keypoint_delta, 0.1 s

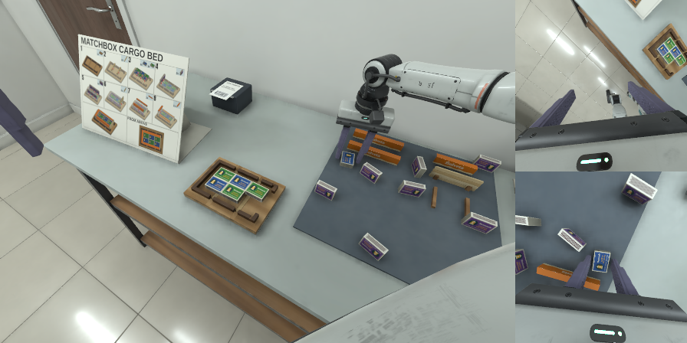R 274 498 510, 0 100 0, -94 0 33, 49. L -379 222 223, 0 100 0, 93 0 38, 128. Base. Head -22 48. Camera 528, 0 74 67, 100 0 0

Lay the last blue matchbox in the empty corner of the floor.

R500500500487501504515501494 L500500500 B500500500 E499500
